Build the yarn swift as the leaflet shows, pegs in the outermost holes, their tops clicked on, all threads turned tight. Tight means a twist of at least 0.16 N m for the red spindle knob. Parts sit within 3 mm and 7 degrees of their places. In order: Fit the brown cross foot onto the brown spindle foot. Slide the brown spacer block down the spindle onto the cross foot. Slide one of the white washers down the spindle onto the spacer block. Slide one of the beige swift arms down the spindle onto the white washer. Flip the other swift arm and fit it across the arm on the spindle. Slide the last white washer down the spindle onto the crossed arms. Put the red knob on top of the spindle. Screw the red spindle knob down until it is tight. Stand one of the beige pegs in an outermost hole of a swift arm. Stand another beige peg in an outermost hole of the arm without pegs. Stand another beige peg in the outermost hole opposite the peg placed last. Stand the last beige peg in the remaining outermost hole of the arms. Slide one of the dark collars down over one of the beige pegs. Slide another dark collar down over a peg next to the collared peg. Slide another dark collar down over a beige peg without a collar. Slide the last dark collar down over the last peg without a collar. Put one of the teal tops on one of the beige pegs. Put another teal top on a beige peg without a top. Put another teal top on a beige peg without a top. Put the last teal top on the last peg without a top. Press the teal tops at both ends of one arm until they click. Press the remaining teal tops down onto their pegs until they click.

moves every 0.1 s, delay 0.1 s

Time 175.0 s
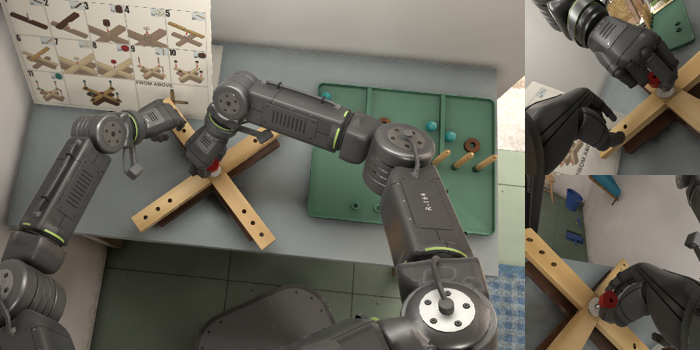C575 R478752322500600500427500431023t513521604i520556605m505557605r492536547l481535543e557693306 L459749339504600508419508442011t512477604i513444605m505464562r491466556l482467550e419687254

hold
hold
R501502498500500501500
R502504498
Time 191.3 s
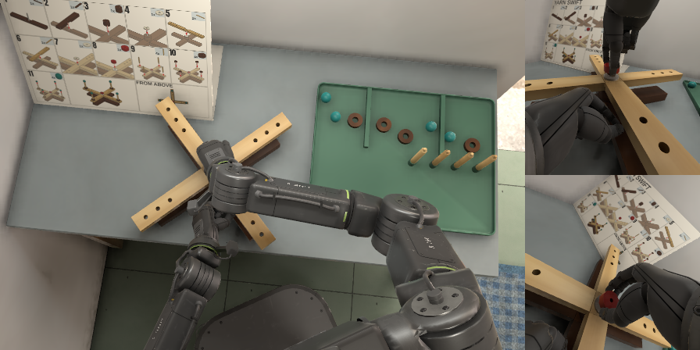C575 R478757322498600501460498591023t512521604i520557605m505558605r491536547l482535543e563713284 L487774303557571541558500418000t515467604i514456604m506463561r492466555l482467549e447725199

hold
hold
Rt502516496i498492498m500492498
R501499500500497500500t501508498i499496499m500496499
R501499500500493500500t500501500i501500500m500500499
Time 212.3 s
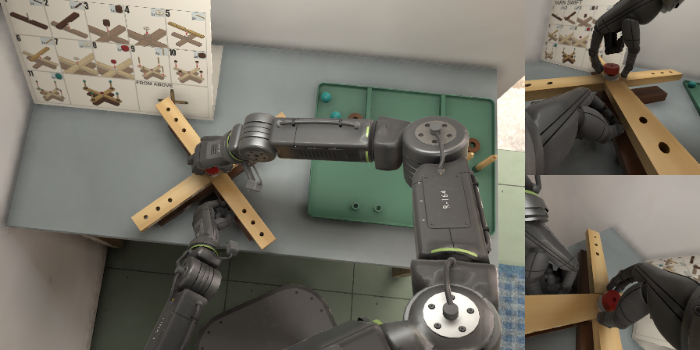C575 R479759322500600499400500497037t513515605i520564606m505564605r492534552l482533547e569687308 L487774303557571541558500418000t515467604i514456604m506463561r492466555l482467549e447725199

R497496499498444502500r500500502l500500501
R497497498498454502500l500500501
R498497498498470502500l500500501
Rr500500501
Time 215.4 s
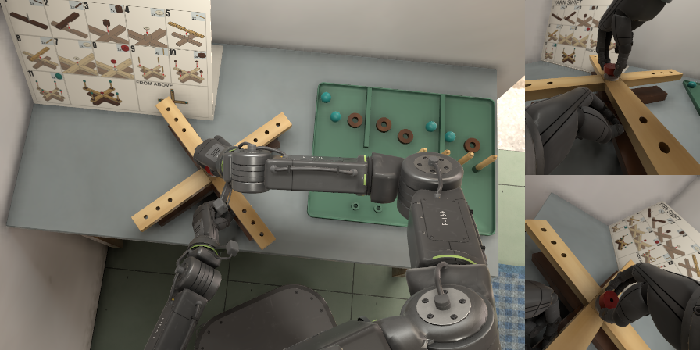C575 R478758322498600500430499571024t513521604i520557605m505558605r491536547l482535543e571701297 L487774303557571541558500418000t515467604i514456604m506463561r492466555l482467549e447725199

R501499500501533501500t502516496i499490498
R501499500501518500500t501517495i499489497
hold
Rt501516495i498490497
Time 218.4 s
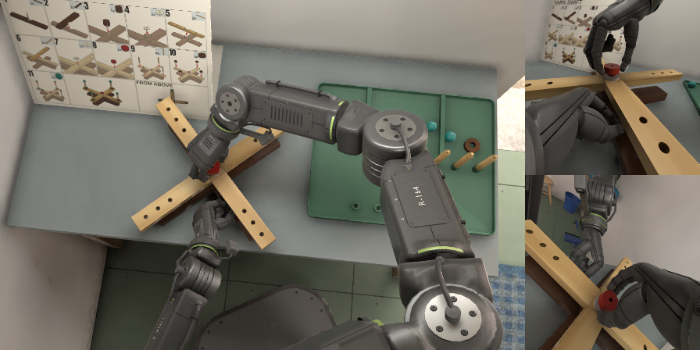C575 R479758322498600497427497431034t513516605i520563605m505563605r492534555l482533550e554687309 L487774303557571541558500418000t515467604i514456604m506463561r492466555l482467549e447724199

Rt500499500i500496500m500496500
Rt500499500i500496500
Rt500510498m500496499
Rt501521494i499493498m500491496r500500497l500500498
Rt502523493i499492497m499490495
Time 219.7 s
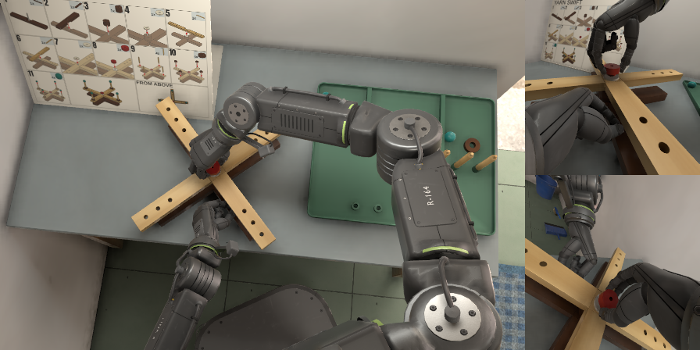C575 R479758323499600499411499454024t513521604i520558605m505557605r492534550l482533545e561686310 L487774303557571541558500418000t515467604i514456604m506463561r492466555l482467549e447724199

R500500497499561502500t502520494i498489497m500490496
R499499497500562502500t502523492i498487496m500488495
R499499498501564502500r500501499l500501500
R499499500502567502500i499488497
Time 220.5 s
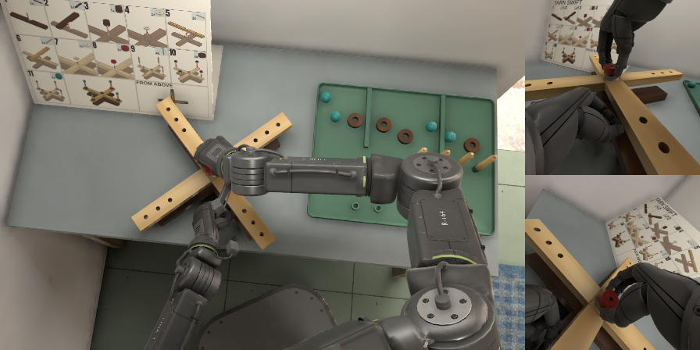C575 R479758322498600500433499575023t512521604i520557605m505557605r492535547l482535543e570703296 L487774303557571541558500418000t515467604i514456604m506463561r492466555l482467549e447725199

Rt503518495i499491498m500491497
R500499500501509500500t503517495i499492498m500492497
Rt502516495
Rt502513497i499494499m500494498
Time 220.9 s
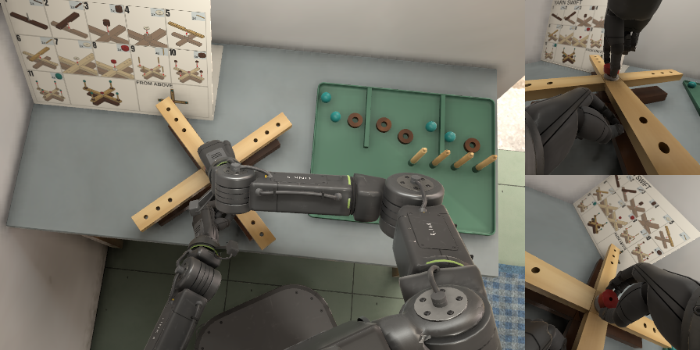C575 R479758322498600502459497591024t513521604i520558605m505557605r491536547l482535543e565708291 L487774303557571541558500418000t515467604i514456604m506463561r492466555l482467549e447725199

Rt502510498i499496499m500496498
R500499500500499500500t501507499i499497499m500497499
R500499500500495500500t500503500i500499500m500499500
R500499500500488500500t500500499i500501500m500501500
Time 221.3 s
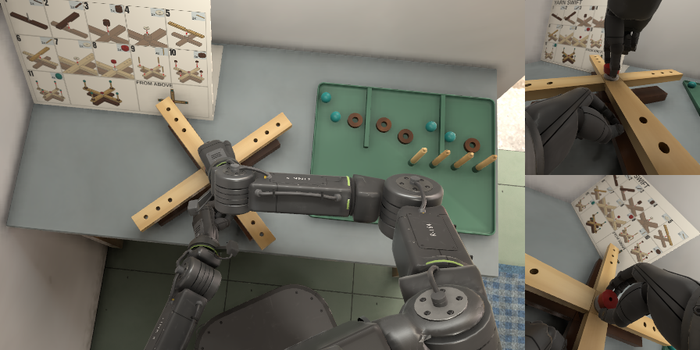C575 R479758323498600502460497592025t513520604i519558605m505557605r491536547l482535543e565708291 L487774303557571541558500418000t515467604i514456604m506463561r492466555l482467549e447725199

R500499499500475499500t500500499i500501500m500501500e515485514
R500500499500463500500t500499500i500502500m500502500
R500500499500452500500t500498500i500503500m500503500
R501500499499445500500t500496500i500504500m500504500
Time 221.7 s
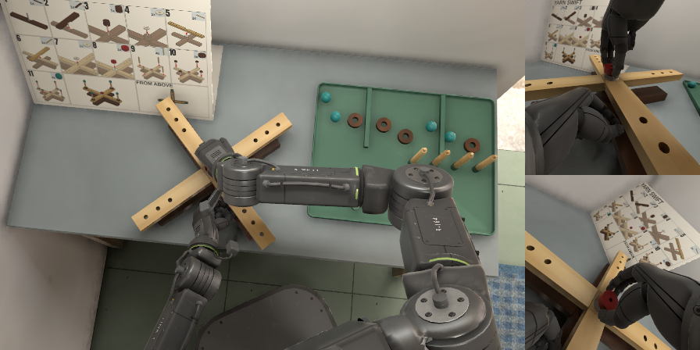C575 R479758322498600502437498578029t513518604i520560605m505559605r491536547l482535543e568705294 L487774303557571541558500418000t515467604i514456604m506463561r492466555l482467549e447725199

R501500499499440500500t500497500i500502500m500504500
R501499500499439501500r500500501l500500501
R501498502499440501500r500498505l501498503
R502497505500441501500i500501500r500499503l500499503
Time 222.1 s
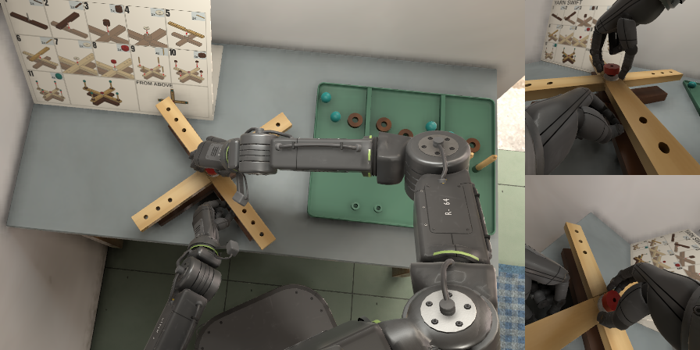C575 R479759321499600499403499526035t513515604i520563605m505564605r491536548l481535544e572693303 L487774303557571541558500418000t515467604i514456604m506463561r492466555l482467549e447725199

R501497505500441502500r501498503l501498504
R499497503499440502500r501498503l500499503
R497496500498443503500l501499503
R497496499498449503500r500500502
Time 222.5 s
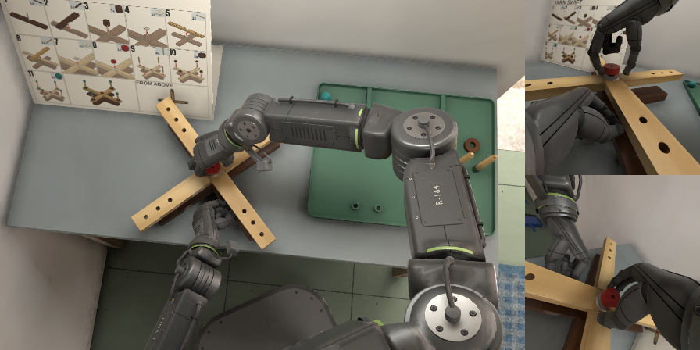C575 R479759323500600499407500464036t513515604i520564605m505564605r492533553l482533548e565686310 L487774303557571541558500418000t515467604i514456604m506463561r492466555l482467549e447725199

R498497498498464502500l500500501
R499498498r500501501
hold
R500499499500497500500r500500501
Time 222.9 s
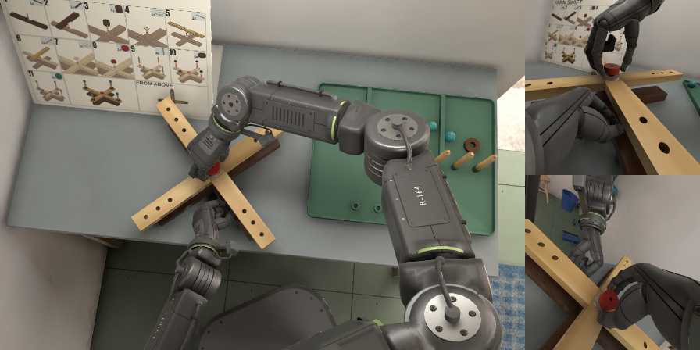C575 R479758323498600497426497432036t513515604i520564605m505564605r492533554l482533550e555687309 L487774303557571541558500418000t515467604i514456604m506463561r492466555l482467549e447725199

hold
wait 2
Rt500503500i500498500m500497500
R500500499t500505500i500496500m500495500
Ri500496500m500495500
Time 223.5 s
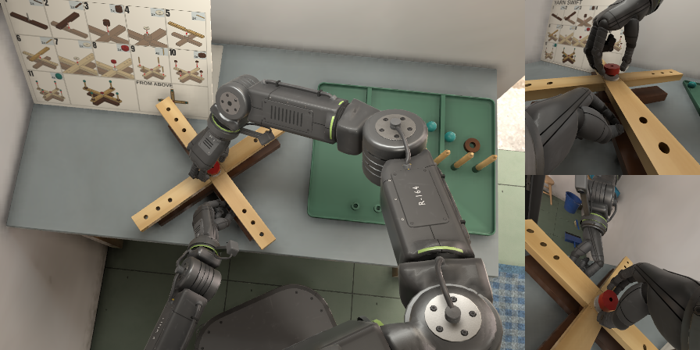C575 R479758323498600497428497431035t513515604i520563605m505563605r492533555l482533550e554687310 L487774303557571541558500418000t515467604i514456604m506463561r492466555l482467549e447725199

Rt500504500i500496500m500495500
R500500499t500503500i500496500m500499500
Rt500499500i500501500m500499499
Rt501512497i500495499m500493497r500501499
Rt502526491i499488497m500486495r500500498l501500498
Rt504534485i498482494m500482492r500500497
hold
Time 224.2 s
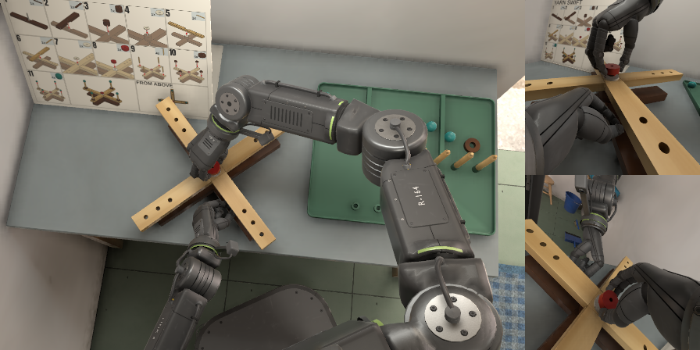C575 R479758323498600497428497431024t513521604i520558605m505558605r492534554l482533549e554687309 L487774303557571541558500418000t515467604i514456604m506463561r492466555l482467549e447725199

R500500499500503500500m499482493r500500498l500500498
R500500499500515500500t502525491i498488497m499486495r500500498e513497502
R500500499500530500500t502518495i499492498m499490497r500500498l500500498
R500500500501545499500t501515496i499493499m500491498r499500498l501501498
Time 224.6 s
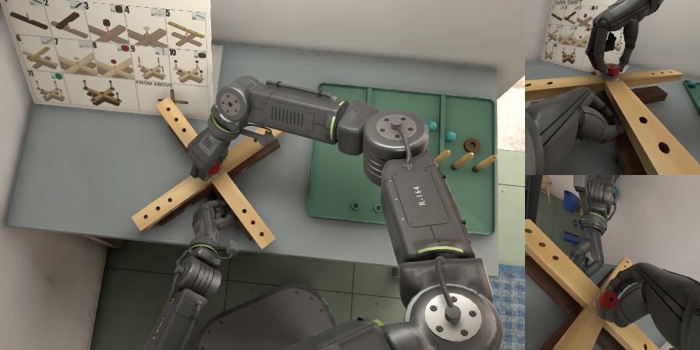C575 R479758322498600497425497434023t513522604i520557605m505558605r492533551l482533547e555687310 L487774303557571541558500418000t515467604i514456604m506463561r492466555l482467549e447725199

R501501500501556499500t501514496i499493498m500492497r499500498
R501500499500560500500r500501498l500501498e535496498
R501500498500561502500m500491497
R500500497500562503500t501518495i498490498m500489497
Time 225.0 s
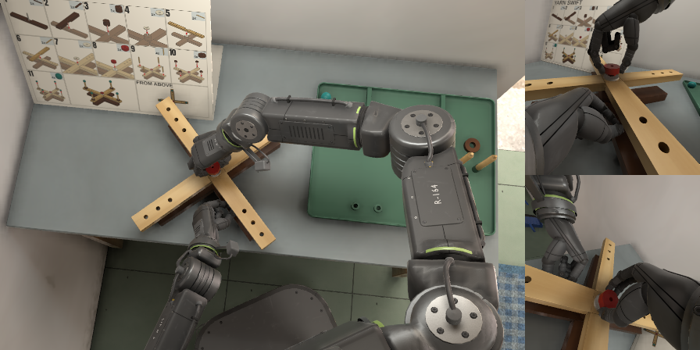C575 R479758323500600500402500480024t513522604i521558605m505558605r492534549l482534544e565684310 L487774303557571541558501418000t515467604i514456604m506463561r492466555l482467549e447725199

R499500498500564503500t503525491i497486496m499485495r499501499l500501499
R499499499501566502500t504527490m499484494
R499499501502567502500t505526490
R500499501502564501500t505525491i499488497m500485495r500501499
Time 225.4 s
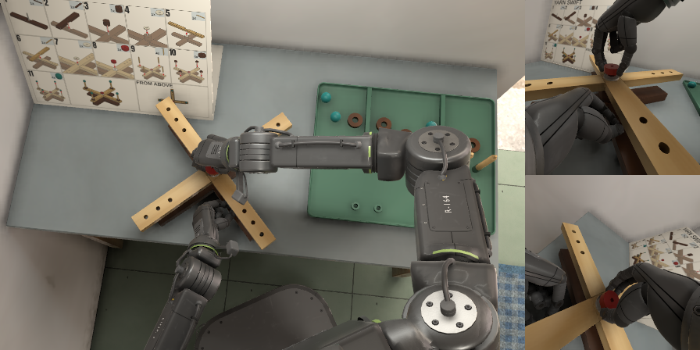C575 R479758322499600499410499543023t512522604i519557605m504558605r491535548l482535543e572694303 L487774303557571541558500418000t515467604i514456604m506463561r492466555l482467549e447725199

R500499501502557501500t504524492m501486495e476532474
R501499500502542501500t503522493i499489497m501488496
Rt502519494i498491497m501490496
Rt501516495i498493498m500491497
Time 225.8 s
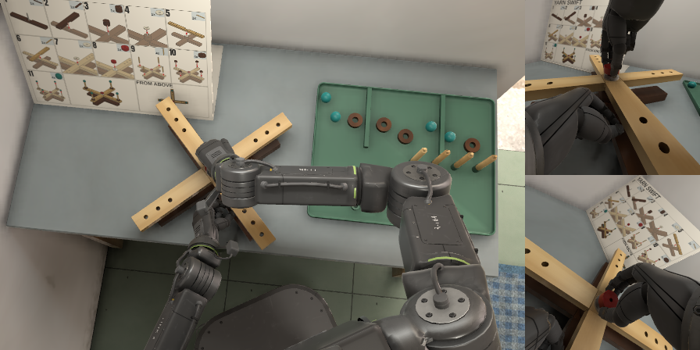C575 R479758322498600501451498587023t513521604i520557605m505558605r491536547l482535543e566705294 L487774303557571541558500418000t515467604i514456604m506463561r492466555l482467549e447725199

Rt501513497i499495499m500493498
Rt500508498i499496499m500495498
Rt500509498
Rt500508498i499496499m500495498
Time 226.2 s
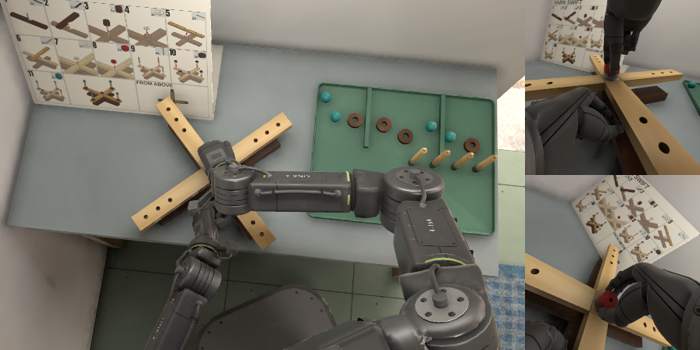C575 R479758322498600502460497592025t513520604i520558605m506558605r491536547l482535543e565706293 L487774303557571541558500418000t515467604i514456604m506463561r492466555l482467549e447725199

R500500500500496500500t500504500i500498500m500498500
R500500500500491500500t500499500i501500500m500500501
R500500500500479500500i500501500m500501500
R500500499500467499500t500498500i500502500m500502500
R500499500500455500500t500498500i500503500m500502500e521472523
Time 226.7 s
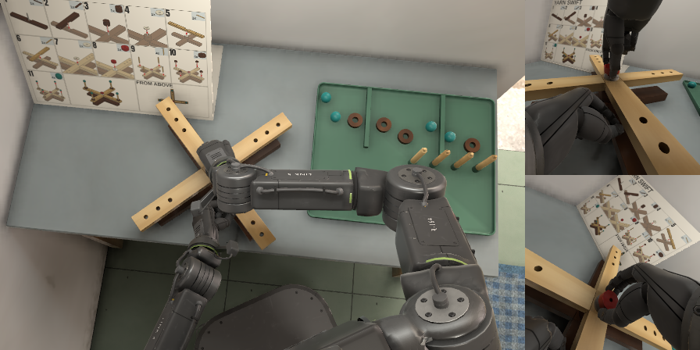C575 R479758322498600502453497588027t514519604i520559605m506559606r491536547l482535543e566705294 L487774303557571541558500418000t515467604i514456604m506463561r492466555l482467549e447725199

R501500499499447500500t500495500i500505500m500505500
R501499500499441500500t499496500i500503500r500498502l500498502
R501499500499439501500t499498500m500502499r500498505l500498504
R501498501499440501500r500499504l500499503
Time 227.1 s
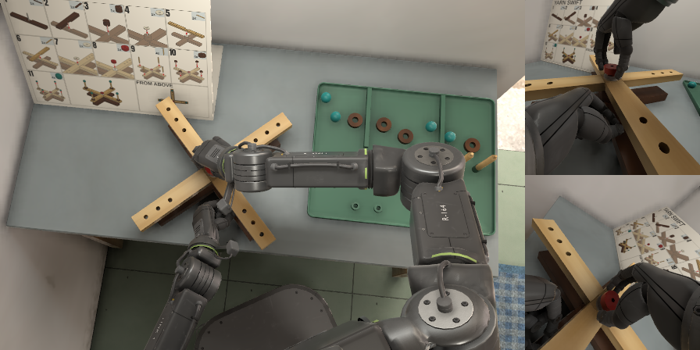C575 R479759322499600500415499553036t513515604i520563605m506563606r492535547l482534543e571696302 L487774303557571541558500418000t515467604i514456604m506463561r492466555l482467549e447725199

R501497504500444501500l500500502
R501497506500445501500r500500502l501500501
R500496505500443502500l500500501
R498496501499443502500r500500502l500500501
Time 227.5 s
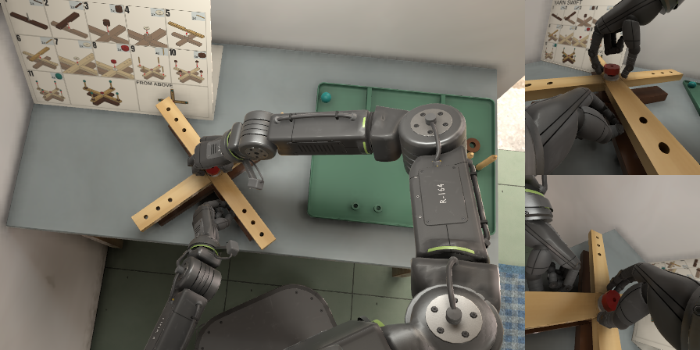C575 R479759322500600499400500494036t513515604i520563605m506564605r492534552l482533547e567683311 L487774303557571541558500418000t515467604i514456604m506463561r492466555l482467549e447725199

R497496499498445503500r500500502l500500501
R497497498498456502500l501500501
Rr500500502l501500501
R499498498499486501500l500500501
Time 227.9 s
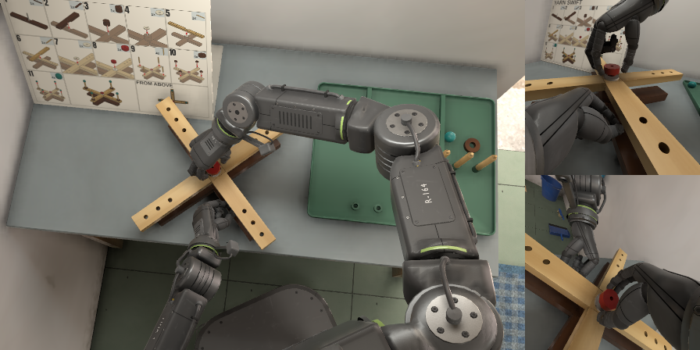C575 R479758323499600498420498440036t513515604i520563605m506564605r492534554l482533548e557685311 L487774303557571541558500418000t515467604i514456604m506463561r492466555l482467549e447725199

Rl500500502
hold
hold
R500500500
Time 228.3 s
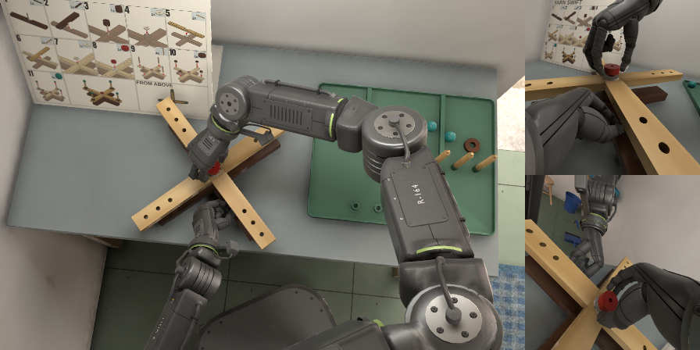C575 R479758322498600497428497431036t513515604i520563605m506564605r492534556l482533550e554686310 L487774303557571541558500418000t515467604i514456604m506463561r492466555l482467549e447725199

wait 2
R501500500t500505500i500495500m500495500
R501501500
Rt500505500i500495500m500495500
R500500500500503500500t500501500i500499500m499500500
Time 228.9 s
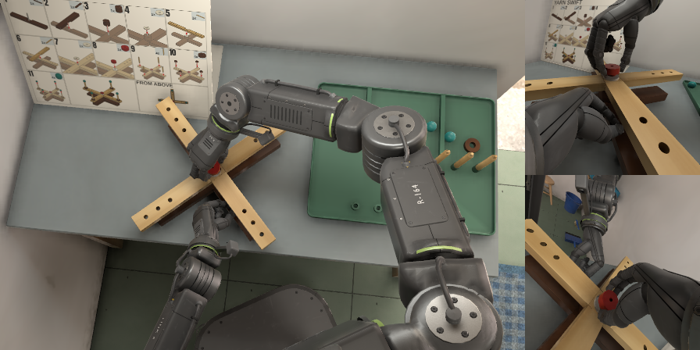C575 R479758323498600497428497431028t513518605i520559605m506559605r492534556l482533550e554686310 L487774303557571541558500418000t515467604i514456604m506463561r492466555l482467549e447725199

R500500500500515500500t501510498i499496499m499496499r500500499l500500499e513496502
R500500500500530499500t502524492i498489497m499490496r500500497l500500498
R501500499501546499500t504534485i498483494m500484493l501500498
R501500499501556499500t504532486i498483494l501500498
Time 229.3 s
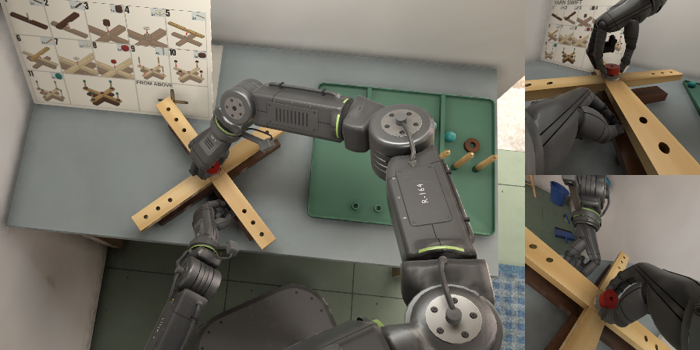C575 R479758323499600498417498445024t513521604i520558605m505558605r492534554l482533549e557685311 L487774303557571541558500418000t515467604i514456604m506463561r492466555l482467549e447725199

R501500498500559501500t503532486i498482494m500484493r500500498l501501498e533490501
R500499498500557502500t503529488m499484494r500500498
R499499497499557503500t502526490i497485496m499486495r500500498l500500498
R499499498500560502500t503522492i497488497m499488496r500500498l500500498
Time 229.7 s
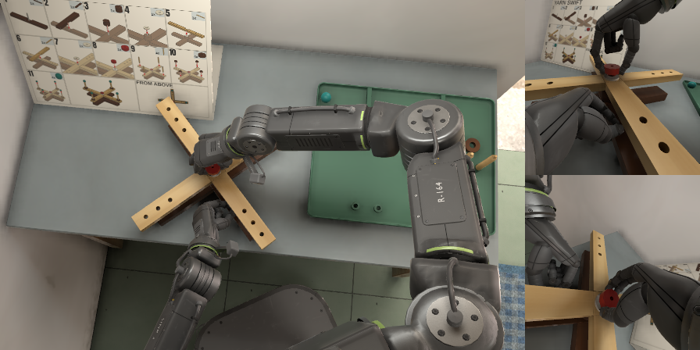C575 R479758323500600499400500502022t512522604i522557605m505558604r492534551l483534547e567682311 L487774303557571541558500418000t515467604i514456604m506463561r492466555l482467549e447725199

R499499500501564502500t504519494i497490497m499490497r500500498
R499499501502567501500t506516496i498492498m500491498r500500498l500500498
R500499502503565501500t506514496i498493498m500492498r500501498
R500499501502559501500t505513497l500501499e478536474
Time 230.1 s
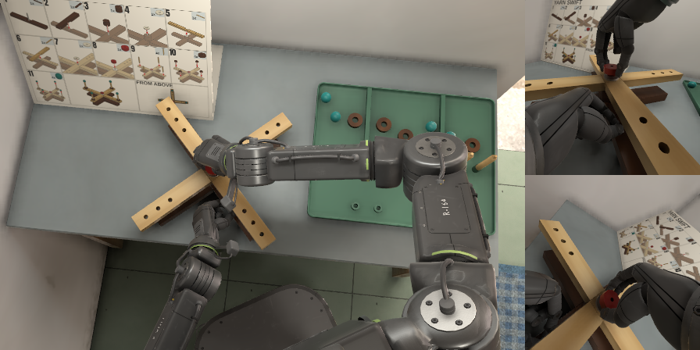C575 R479758322498600499422499562024t511521604i520557605m505558605r492534549l482534544e571694303 L487774303557571541558500418000t515467604i514456604m506463561r492466555l482467549e447725199

R501499501502545501500t504513497i499494499m500494498l500501499
R500499500502528500500r500501499
Rt502515496i499493498m500493498l500501499
R500499500t502516496i499492498
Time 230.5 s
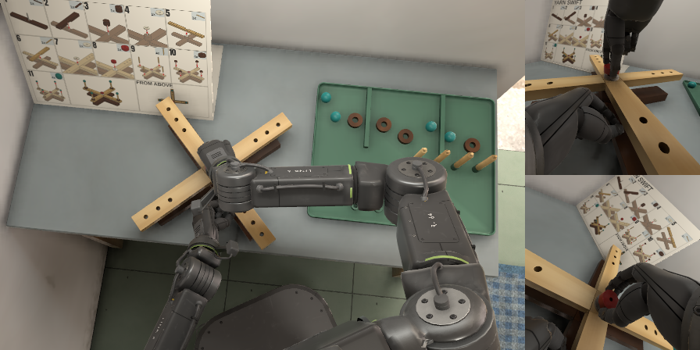C575 R479758322497600501458498591024t513520604i520557605m505557605r492535547l482535543e566703296 L487774303557571541558500418000t515467604i514456604m506463561r492466555l482467549e447725199

Rr499501499
hold
Rt502515496i498493498
R501499500500497500500t501507499i499497499m500497499
R501499500500492500500t500499500i501500500m500501500r501500500
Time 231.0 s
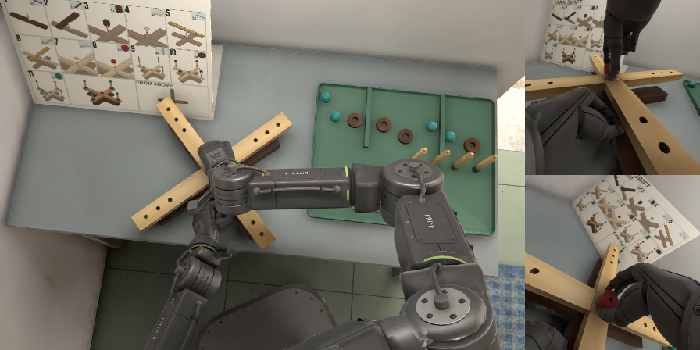C575 R479758323498600502460497592024t513520604i520557605m505557605r491536547l482535543e564704296 L487774303557571541558500418000t515467604i514456604m506463561r492466555l482467549e447725199

R501499500500482500500i500501500
R500500500500470500500t500499500i500502500m500502500e517482514
R500500500500458500500t500499500i500502500m500502500
R501500500500448500500t499497500i500503500m500504500
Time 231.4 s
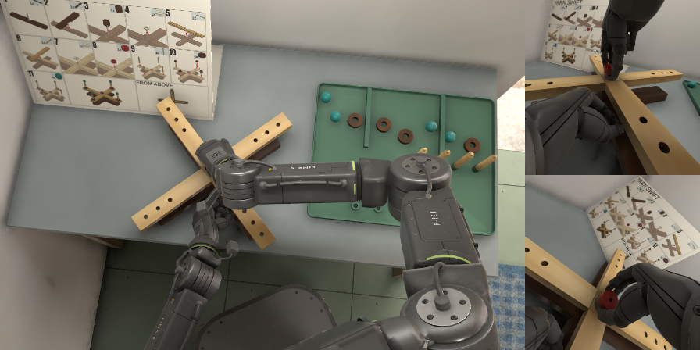C575 R479758323498600502442497582029t513518605i521559605m505559605r492536547l482535542e567702297 L487774303557571541558500418000t515467604i514456604m506463561r492466555l482467549e447725199

R501500499499442500500t499496500i500505500m500504500r500499504l500498502
R501499499499439501500t500498500r499499503l500499502e500447535
R501498500499441501500t500499500i499502500r499499506l500498505
R501497503500446501500l500499503
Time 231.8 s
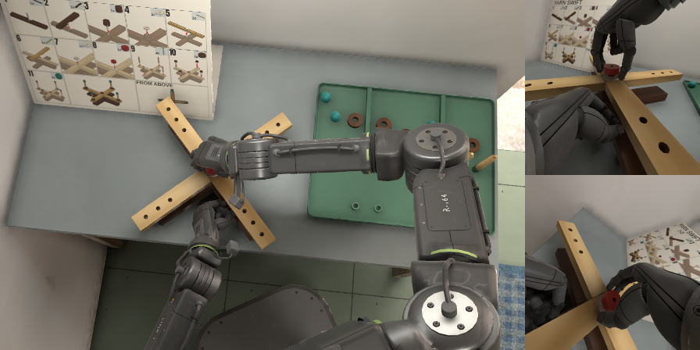C575 R479759321499600500406499533036t513515605i521564605m505563605r492535550l482534544e571691306 L487774303557571541558500418000t515467604i514456604m506463561r492466555l482467549e447725199

R501497506500450501500l501498503
R500497506500449501500r500500502l501499502
R499497503499445502500l500500502
R498497499498444502500l500500501
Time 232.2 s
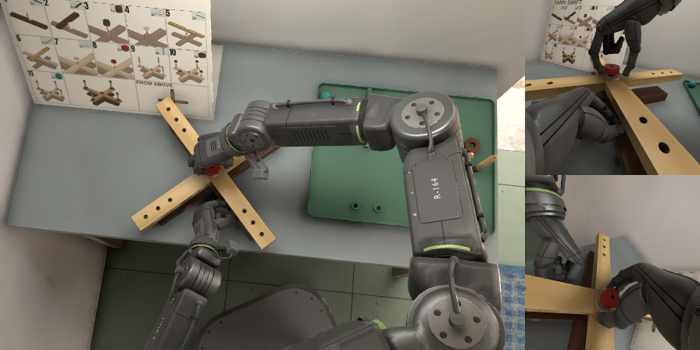C575 R479759323500600500402500479036t513514605i520564605m505563605r491534554l482532548e565679313 L487774303557571541558500418000t515467604i514456604m506463561r492466555l482467549e447724199

R498497498498449503500r500500501l500500501
R498497498499464502500l501500501
hold
hold
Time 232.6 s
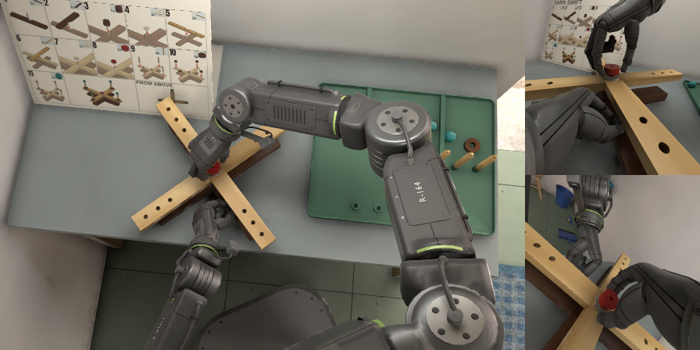C575 R479758323499600498424497435036t513514605i520564605m505563605r491534555l482532550e555684311 L487774303557571541558500418000t515467604i514456604m506463561r492466555l482467549e447724199

R500500499500497500500
hold
hold
hold
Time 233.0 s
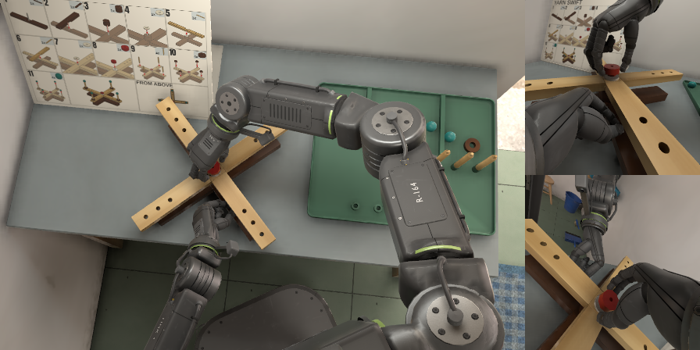C575 R479758323499600497428497431036t513514605i520564605m505563605r491534555l482532550e553684311 L487774303557571541558500418000t515467604i514456604m506463561r492466555l482467549e447724199

hold
Re501507497
Re503515492
Re503523487
Re502527484
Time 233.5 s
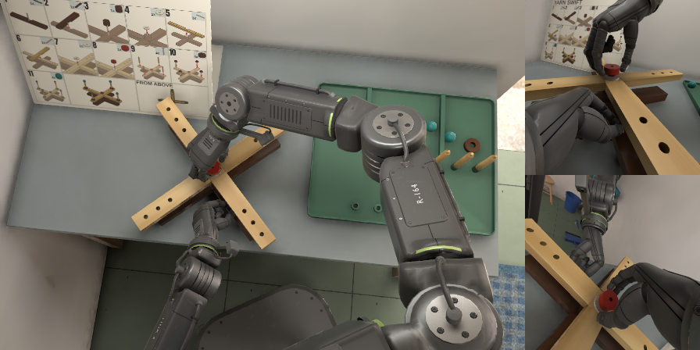C575 R479758323499600497428497431036t513514605i520564605m505563605r491534555l482532550e554685310 L487774303557571541558500418000t515467604i514456604m506463561r492466555l482467549e447725199

Re500528481
Re498528480
Re497523483
hold
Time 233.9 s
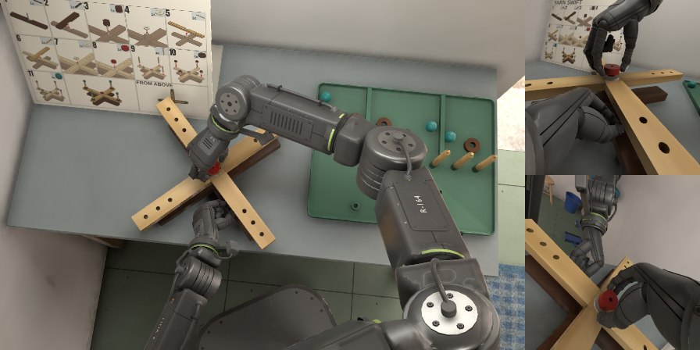C575 R479758323498600497428497431036t513514605i520564605m505563605r491534555l482532550e554694305 L487774303557571541558500418000t515467604i514456604m506463561r492466555l482467549e447725199

hold
hold
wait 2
Rt500505500i500495500m500495500
R500498499t500506500
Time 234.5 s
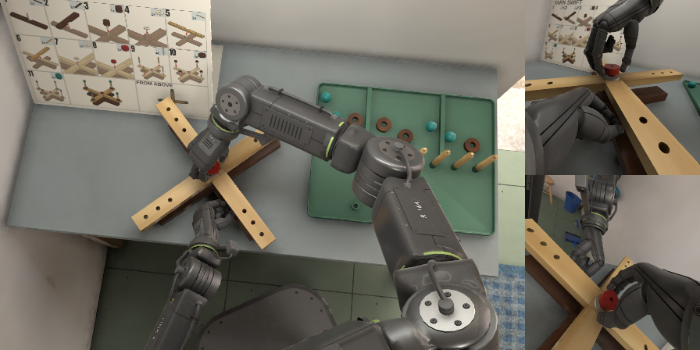C575 R479758323499600497427497431036t513514605i520564605m505563605r491534555l482532550e554697303 L487774303557571541558500418000t515467604i514456604m506463561r492466555l482467549e447725199

Ri500495500m500495500
R500499499500503500500i500498500m500498500
R500499499500515500500t501512497i500494499m500494498r500500499l500501499
R500500500500530500500t502522493i499490497m500490496r500500497l500500498e527505495
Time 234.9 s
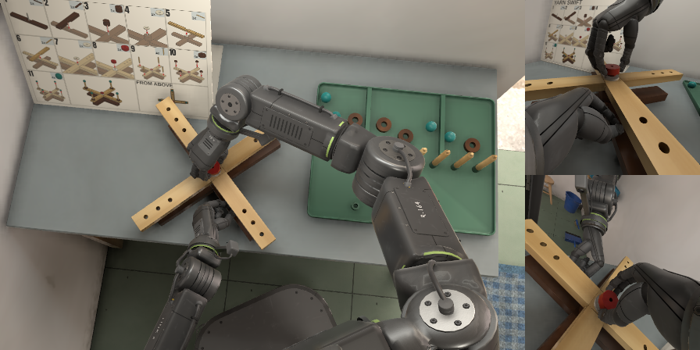C575 R479758323499600497427497432027t513519605i520559606m505559606r491534555l482532550e554697303 L487774303557571541558500418000t515467604i514456604m506463561r492466555l482467549e447725199

R500500499500545500500t502523493i499489497m500490496
R501499499500556500500i498489497m499489496l501500498
R500499498500562501500t503522492i498488496r500500498l501501498
R500499498500565501500t504523492m499488496r500500498
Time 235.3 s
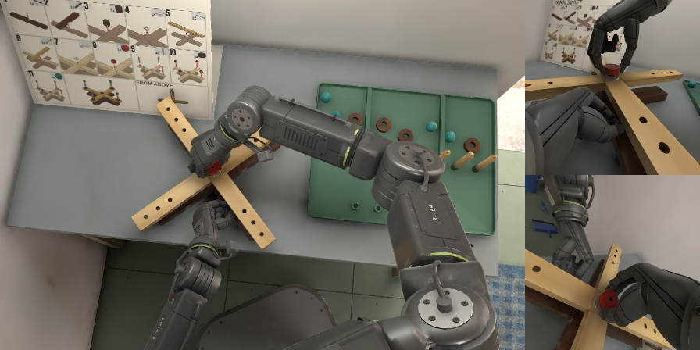C575 R479758323499600498407499464023t512522604i520557605m505557605r491534553l482532548e563699300 L487774303557571541558500418000t515467604i514456604m506463561r492466555l482467549e447725199

R499499498501565502500r500500498l500500498e520527467
R499499499501566502500t504521493i499488497m500490496r500500498l500500498
R499498499501566502500t504520494i499489498m500491497r500500498
R499498500501566501500t504518495i499490498r500501498l500501498
